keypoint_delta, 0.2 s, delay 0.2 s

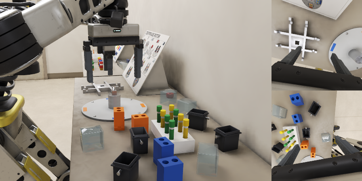R -51 147 643, 0 100 0, -92 0 -39, 110. L -124 252 1198, 0 100 -1, 27 -1 -96, 92. Base. Camera 367, 0 28 96, 100 0 0

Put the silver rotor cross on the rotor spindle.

R500500500500500500500500500 L464554576504500504497498502 B500500500
